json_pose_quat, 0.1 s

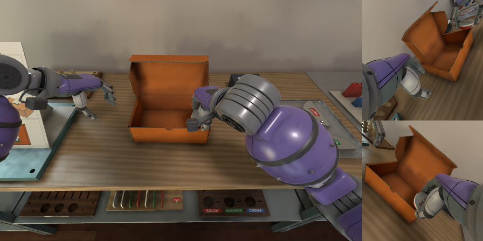R 487 -54 962, 20 4 -98, 96 22 20, 47, tips 14 14 124, 21 76 125, 4 76 126, -12 71 121. L 519 230 968, 12 -8 -99, -81 57 -14, 52, tips 15 -13 124, 21 -80 125, 4 -80 125, -13 -81 122. Base. Head 0 48. Camera 169 0 1300, 67 0 -74, 0 -100 0
{"right": {"position": [0.487, -0.054, 0.962], "rotation": [0.066, 0.621, 0.777, 0.077], "gripper": 0.047, "thumb": [0.014, 0.014, 0.124], "index": [0.021, 0.076, 0.125], "middle": [0.004, 0.076, 0.126], "ring": [-0.012, 0.071, 0.121]}, "left": {"position": [0.519, 0.230, 0.968], "rotation": [0.034, -0.457, 0.887, -0.064], "gripper": 0.052, "thumb": [0.015, -0.013, 0.124], "index": [0.021, -0.080, 0.125], "middle": [0.004, -0.080, 0.125], "ring": [-0.013, -0.081, 0.122]}, "base": [0.000, 0.000, 0.000], "head": [0.001, 0.836]}

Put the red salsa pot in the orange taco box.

{"right": {"position": [0.502, 0.001, 0.961], "rotation": [0.060, 0.615, 0.784, 0.063], "gripper": 0.032, "thumb": [0.014, 0.021, 0.124], "index": [0.021, 0.072, 0.124], "middle": [0.004, 0.074, 0.125]}, "left": {"rotation": [0.034, -0.456, 0.887, -0.065]}}
